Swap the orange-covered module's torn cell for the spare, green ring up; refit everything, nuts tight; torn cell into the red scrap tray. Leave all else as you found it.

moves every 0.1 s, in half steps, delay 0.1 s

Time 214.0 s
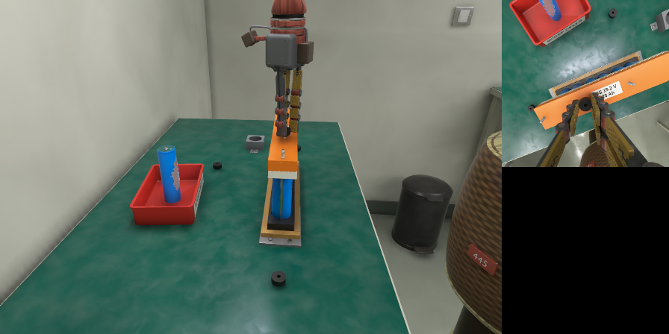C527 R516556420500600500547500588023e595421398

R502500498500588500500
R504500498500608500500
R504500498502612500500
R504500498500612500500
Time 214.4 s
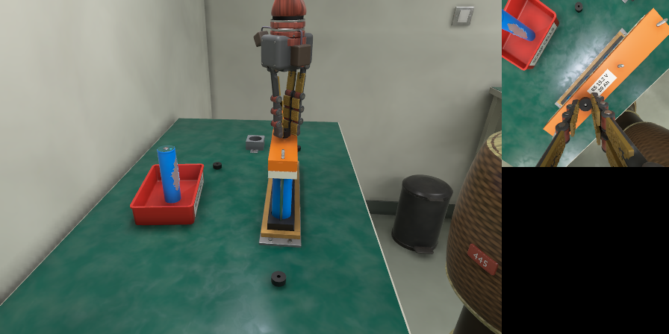C527 R516556420500600500591500542023e594421398

R504500498500612500500
R504500498500612500500
R504500498500612500500
R504500498500612500500
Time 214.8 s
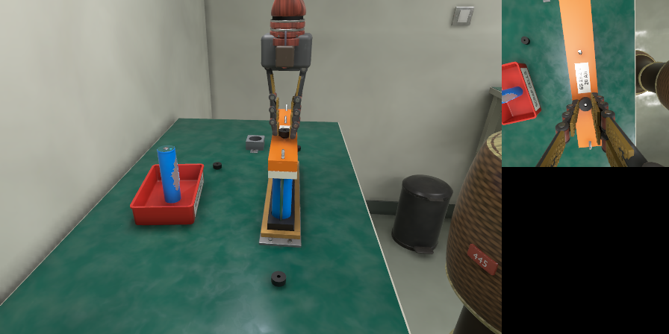C527 R516556420500600500588500452023e594421398

R506498496502612500500
R506498496502612500500
R506498496500612500500
R506498496500612500500
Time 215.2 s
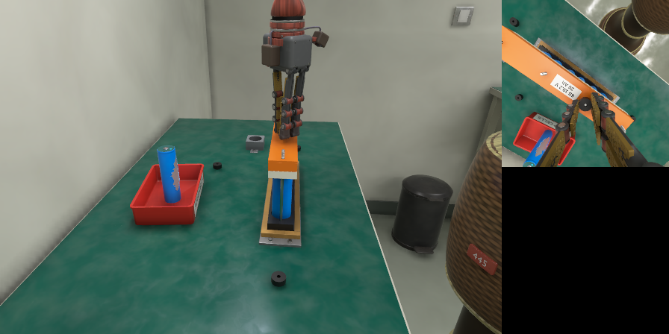C527 R516556420500600500523500403023e595421398

R506498496500612500500
R506498496502612500500
R504498496502612500500
R504498494500612500500
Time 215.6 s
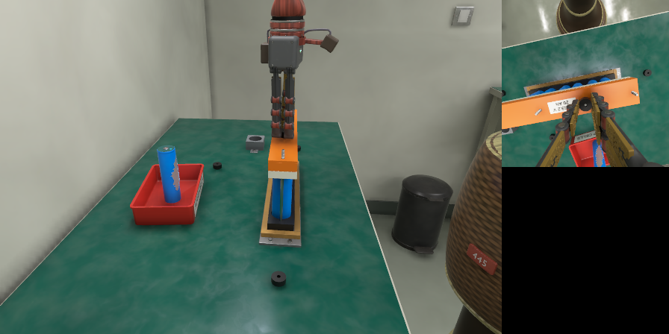C527 R516556420500600500453500412023e595421398

R504498494500612500500
R504498494500612500500
R504498494500612500500
R504498494500614500500
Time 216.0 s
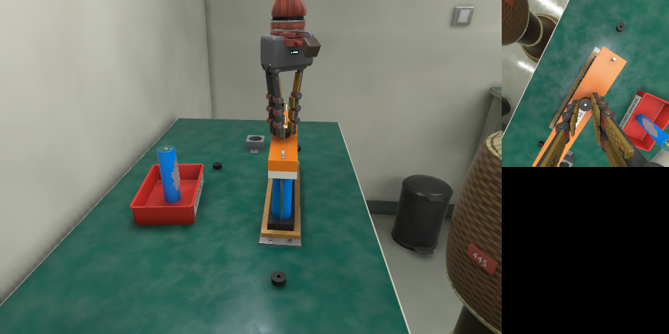C527 R516557420500600500403500476023e595421398

R504498494500614500500
R502498494500612500500
R502498496500612500500
R502498496500612500500
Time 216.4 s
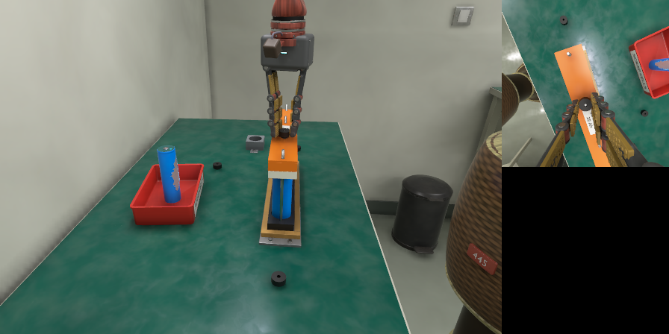C527 R516557420500600500424500565023e595421398

R502498496502612500500
R502498496502612500500
R502498496500604500511
R502498496500566502500
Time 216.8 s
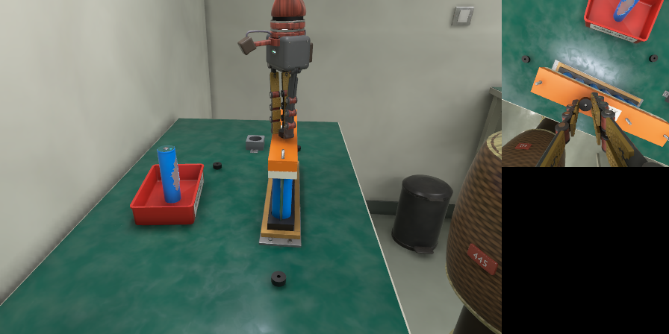C527 R516557420500600500486500599023e595421398

hold
R502498496502504500500
hold
hold
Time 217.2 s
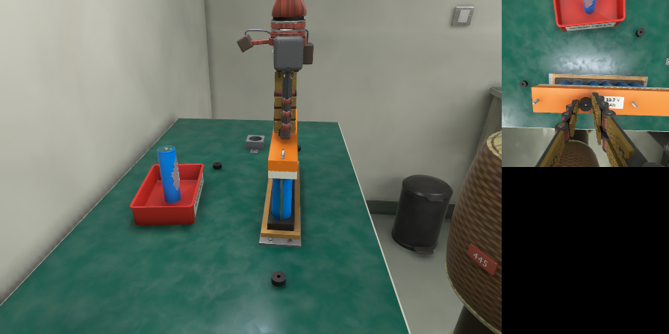C527 R516557419500600500505500600034e595421398

R504496500
hold
hold
hold
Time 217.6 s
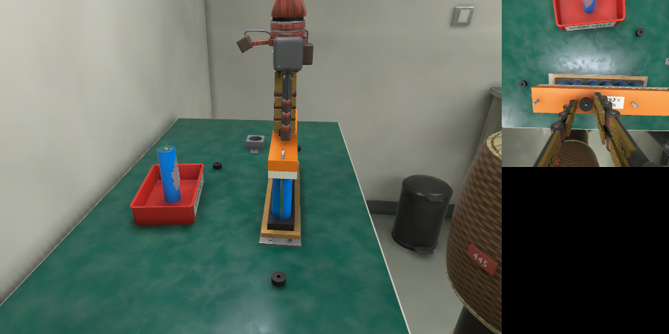C527 R516557419500600500505500600034e595421398

R502496498500454500500
R502496498498406500500
R502496498498390500500
R502498500500390500500
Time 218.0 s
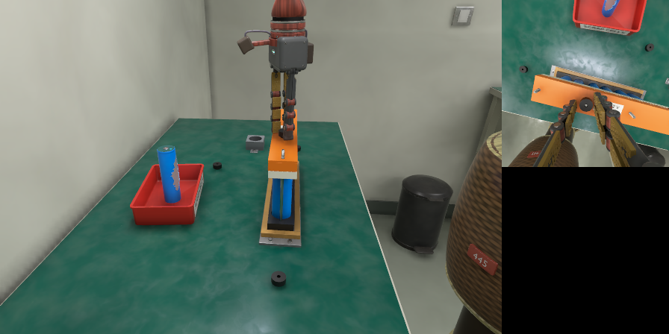C527 R516557419500600500462500592034e595421398

R502496500500390500500
R504496498500388500500
R504496498500388500500
R504496498498390500500
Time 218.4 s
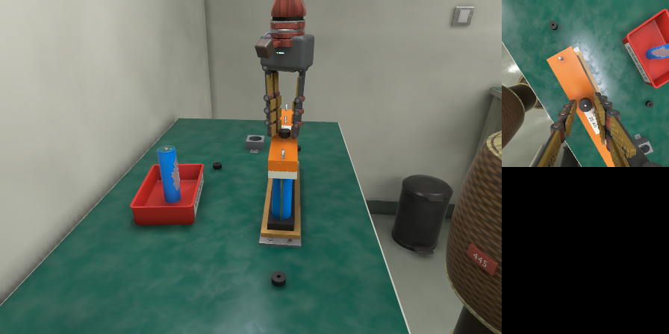C527 R516557420500600500406500533034e595421398

R502496498498390500500
R502498500500388500500
R502498500500388500500
R502496498500390500500
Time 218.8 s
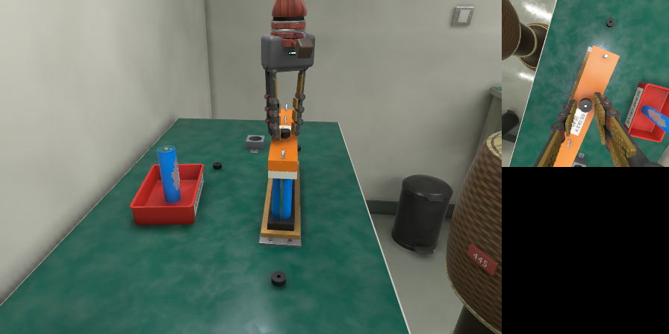C527 R516557420500600500412500452034e595421398

R502496498500390500500
R502496498500388500500
R502496500500388500500
R502496500500390500500
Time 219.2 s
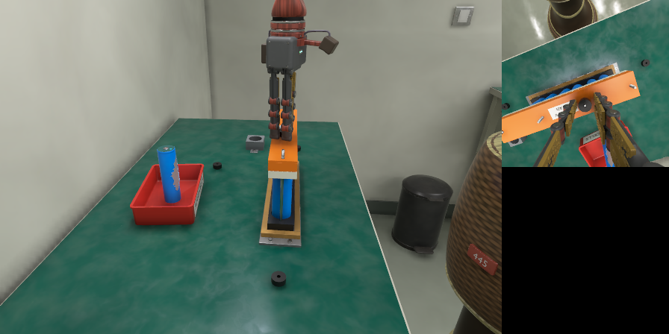C527 R516557420500600500487500401034e595422398

R502496498500390500500
R504496498500390500500
R504496498500390500500
R502496498500388500500
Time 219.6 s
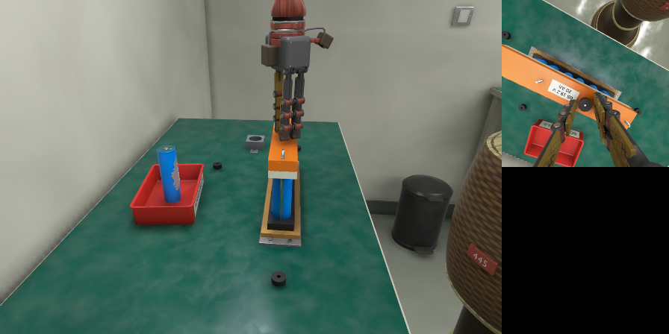C527 R516557420500600500564500423034e595422398

R502496498500388500500
R502496498500390500500
R502496500500390500500
R502496500500388500500
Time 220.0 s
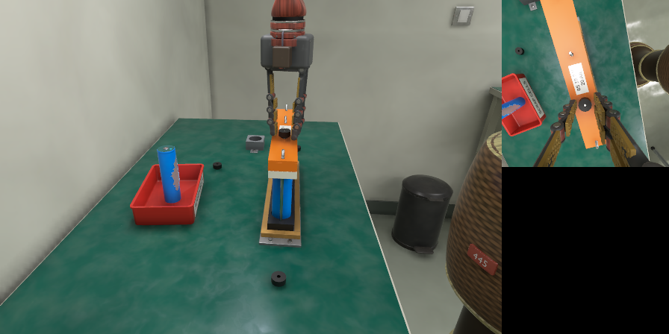C527 R516557420500600500599500486034e595422398

R502496498500388500500
R502496498500390500480
R502496498500390500500
R502498498498396500500
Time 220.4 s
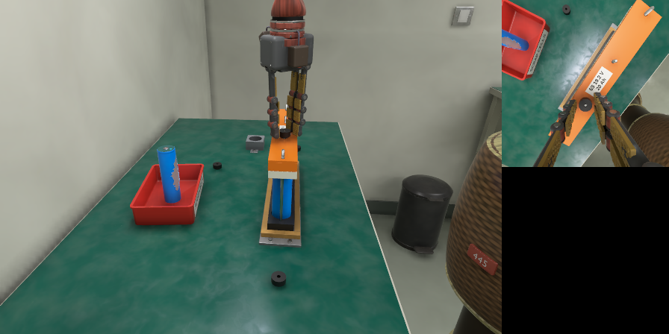C527 R516557420500600500569500572034e595422398

R502496498500436500500
R504496500500478500500
hold
hold
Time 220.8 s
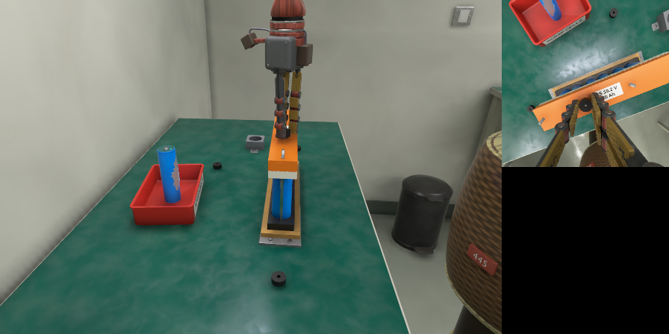C527 R516557420500600500546500589024e595422398

hold
hold
R504496498500546500500
R504496498500594500500
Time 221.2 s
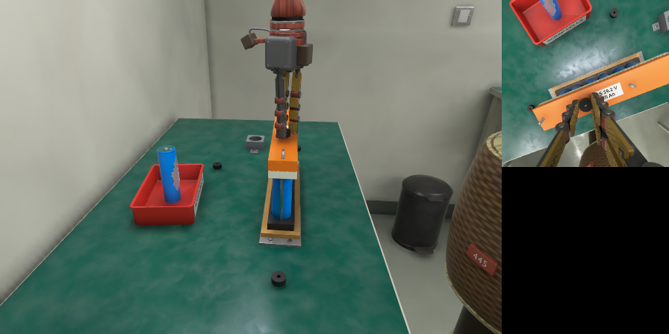C527 R516557420500600500549500587023e595422398

R504496498500610500500
R504496498502612500500
R504496498502612500500
R504496498502612500500
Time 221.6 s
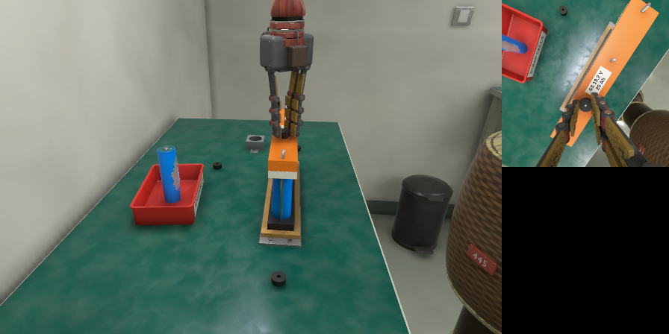C527 R516557420500600500599500513023e595422398

R504496498500612500500
R504496498500612500500
R504496498500610500500
R502496498502610500500
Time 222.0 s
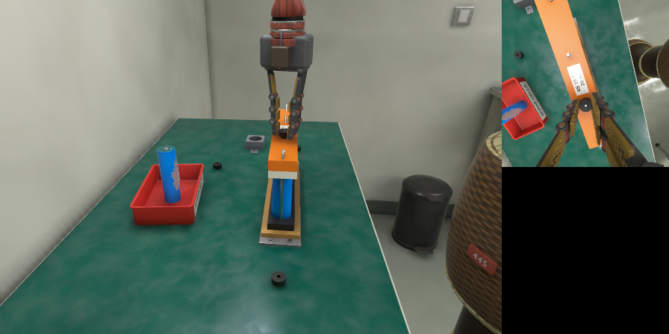C527 R516557420500600500582500443023e595422398

R502496496502612500500
R502496496502612502500
R502496498502610502500
R502496498502610502500
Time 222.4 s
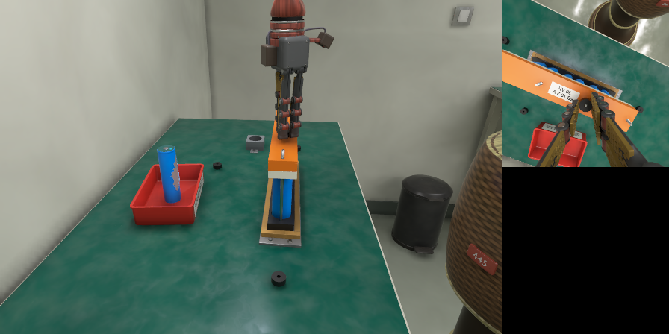C527 R516557420500600500503500400023e595422398

R502496498502612502500
R502496498502612500500
R500496498502610500500
R500496498502610500500
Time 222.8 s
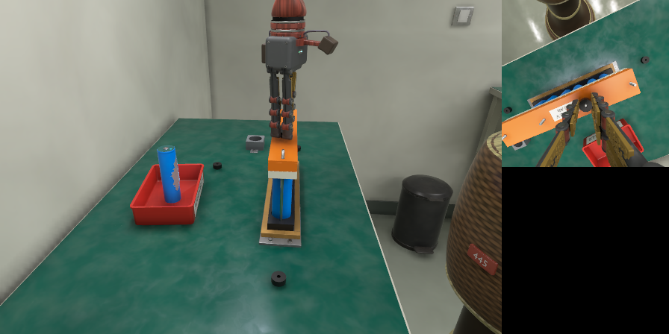C527 R516557420500600500435500424023e595422398

R502496498502612500500
R502496498502612500500
R502496498502612500500
R502496500502610500500
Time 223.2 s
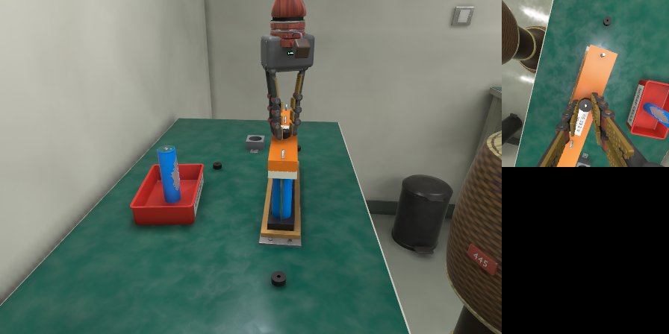C527 R516557420500600500400500498023e595422398

R502496500502610500500
R502496500502612500500
R502496500502612500500
R502496500502610500500
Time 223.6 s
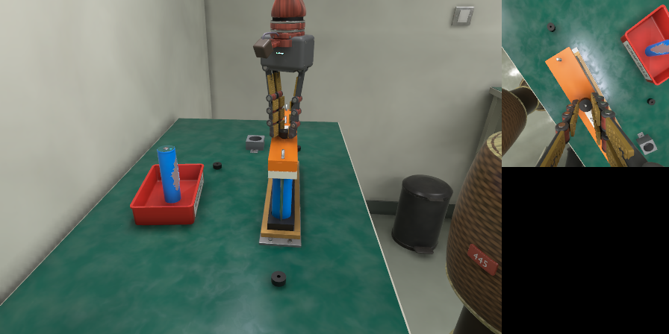C527 R516557420500600500431500573023e595422398

R502496500502610500500
R502496500502604500511
R504496500502566500500
hold
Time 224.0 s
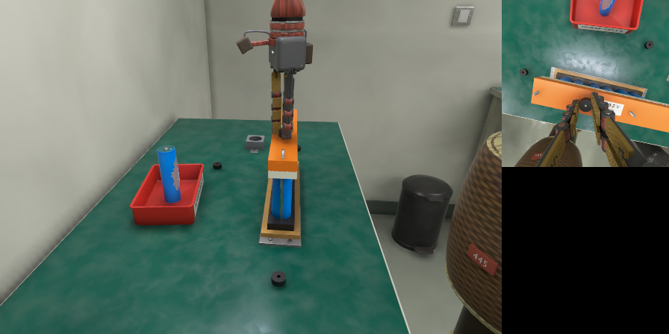C527 R516557420500600499504501600023e595422398

hold
R504496500502500500500
R502498498
hold
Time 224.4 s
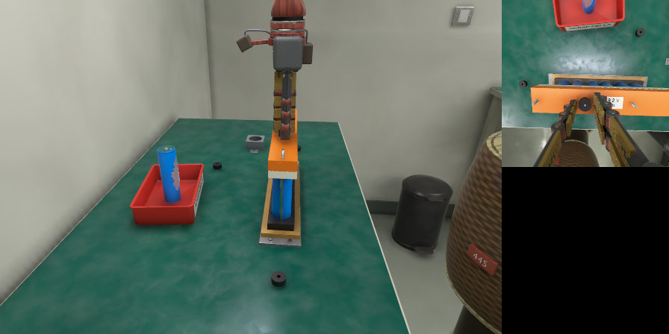C527 R516557420500600500506500600034e595422398

hold
hold
R504496498500454500500
R504496498500406500500
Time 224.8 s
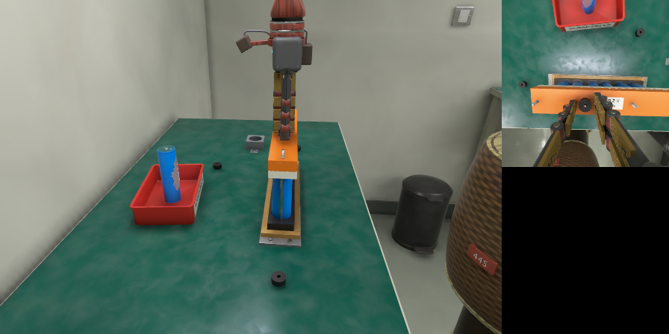C527 R516557420500600500492500600034e595422398

R502496498500390500500
R502496498498390500500
R502496498498388500500
R504498500500388500500
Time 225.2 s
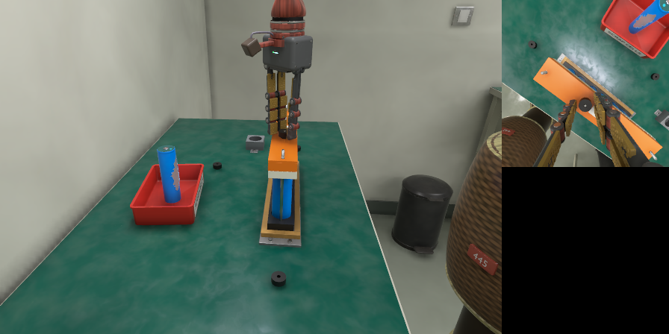C527 R516557420500600500428500569034e595422398

R504498498500390500500
R504496498500390500500
R502496498500388500500
R502496498500388498500
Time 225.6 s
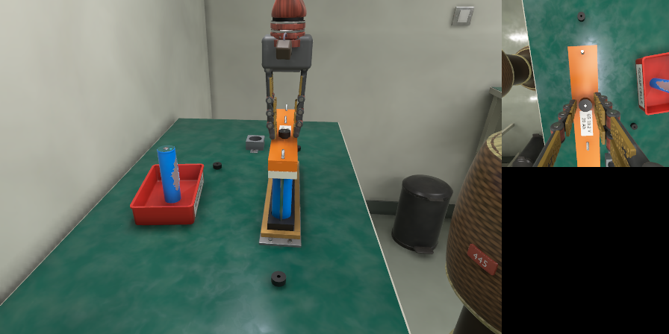C527 R516557420500600500400500493034e596422398

R502496498500390498500
R502496500498390500500
R502498500498388500500
R504498498500388500500
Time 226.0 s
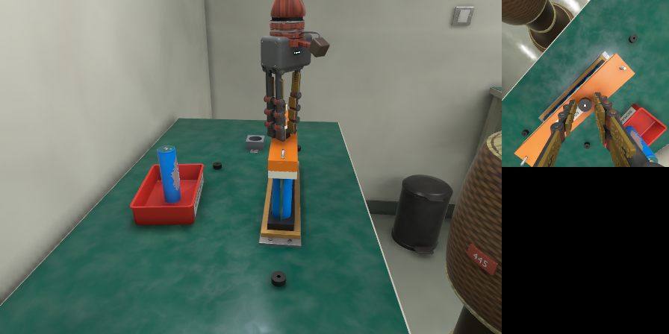C527 R516557420500600500448500415034e595422398

R504496498500390500500
R502496498500390500500
R502496498500390500500
R502496498500390500500
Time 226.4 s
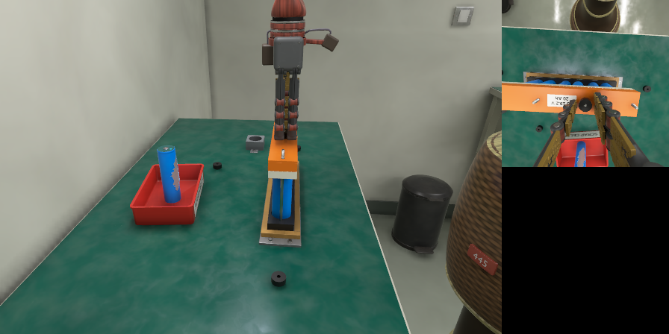C527 R516557420500600500528500404034e595422398

R502496498500388500500
R502496498500388500500
R502498498500390500500
R502496500500390500500
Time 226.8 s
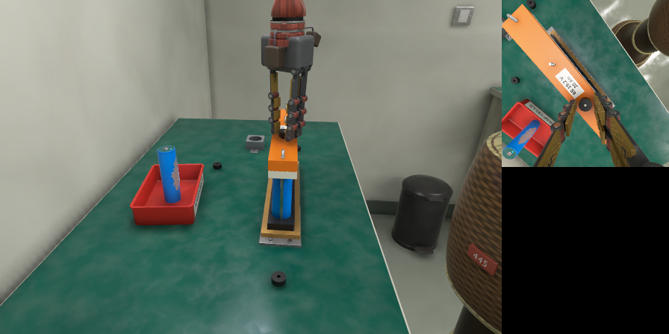C527 R516557420500600500590500456034e595422398

R504496500500388500500
R504496498500388500500
R504498498500390500500
R502496498500390500480
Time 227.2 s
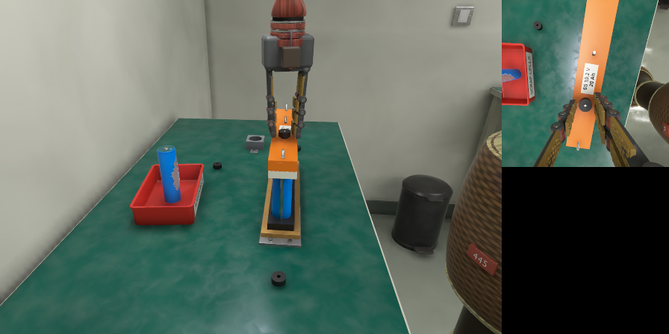C527 R516557420500600500596500528034e596422398

R502496498500390498500
R502496498500396498500
R502498498498434500500
Re490494502
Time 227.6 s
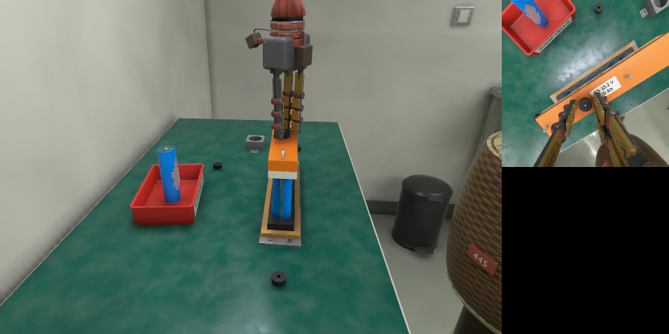C527 R516557420500600500547500588024e595422398

hold
hold
hold
hold
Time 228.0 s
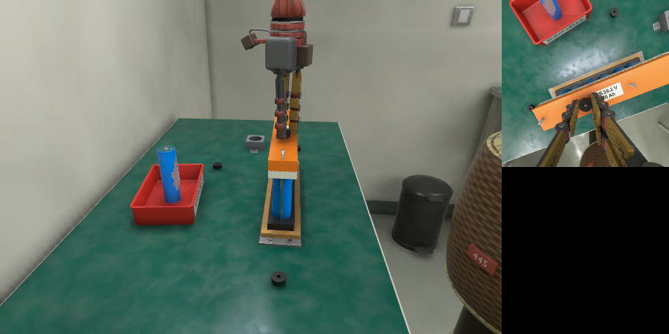C527 R516557420500600500546500589023e595422398

R502496498502546500500
R502496500502592500500
R504496500502610500500
R504496498502610500500
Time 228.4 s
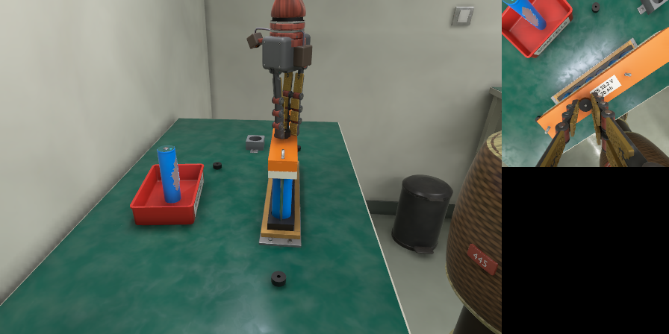C527 R516557420500600500580500561023e595422398

R504496498502610500500
R504496498500612500500
R504496498500612500500
R504496498500612500500
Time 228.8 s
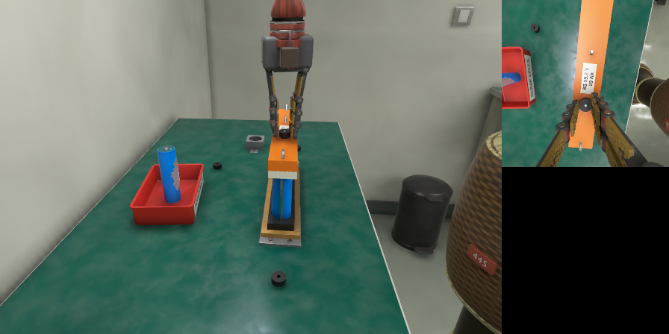C527 R516557420500600500598500481023e595422398

R504496498500612500500
R504496498502610500500
R502496498502610500500
R502496498502612500500
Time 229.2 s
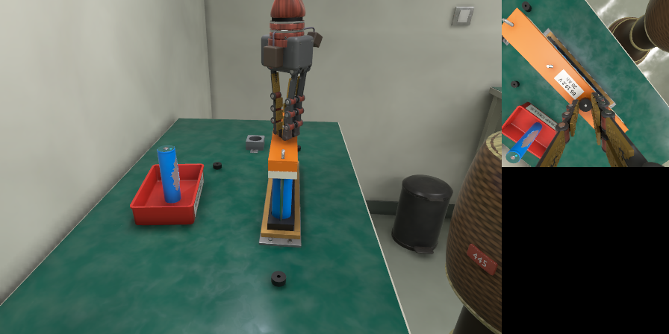C527 R516557420500600500552500415023e595422398

R502496498502612502500
R502496498502610502500
R502496498502610500500
R502496498502612500500
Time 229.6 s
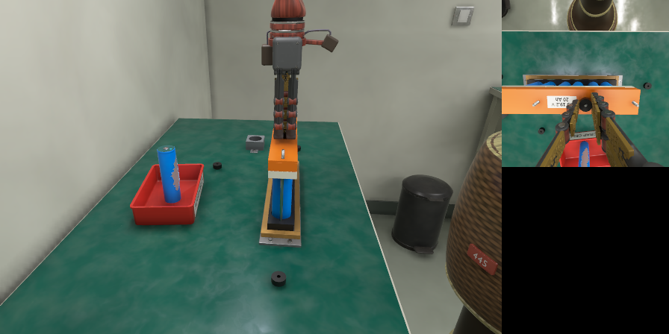C527 R516557420500600500472500404023e595422398

R502496498502612500500
R502496498502612500500
R502496498502612500500
R502496498502610500500
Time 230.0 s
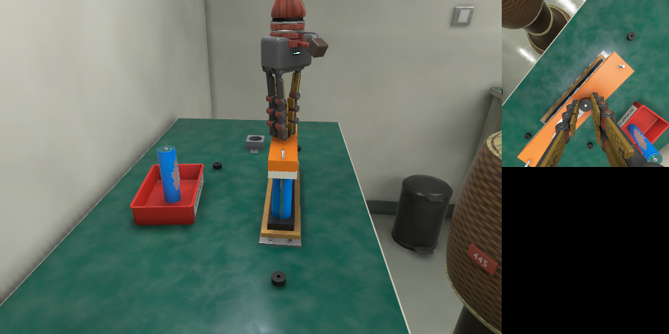C527 R516557420500600500410500457023e595422398

R502496498502610500500
R502496498502612500500
R502496498502612500500
R502496498502610502500
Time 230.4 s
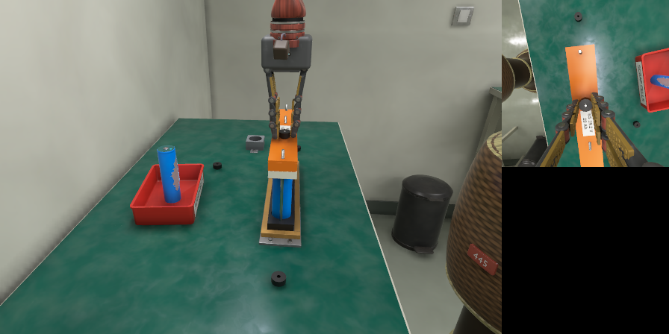C527 R516557420500600500408500539023e595422398

R502496498502610502500
R502496498502612502500
R502496498502612502500
R502496500502604500511
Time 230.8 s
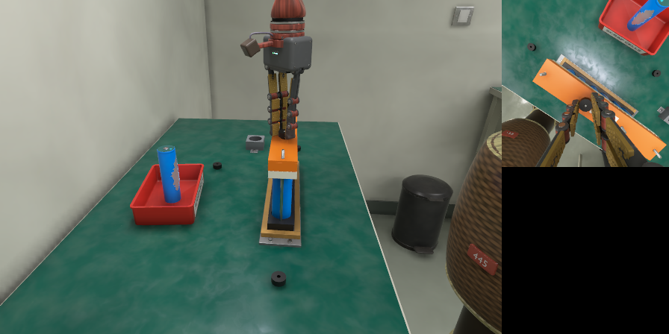C527 R516557420500600499477501597023e595422398

R502496500502564500500
R502496500502522500500
Re490494500
hold
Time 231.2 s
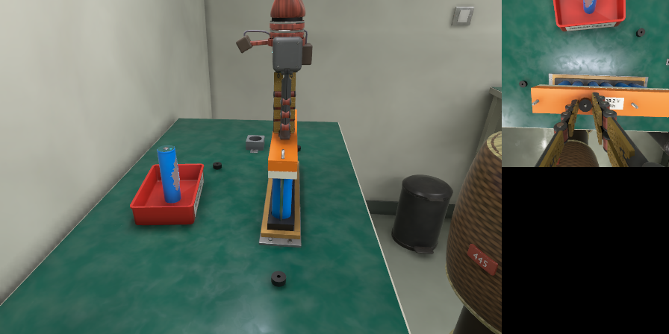C527 R516557420500600500505500600034e595422398

hold
hold
hold
R504496498500454500500
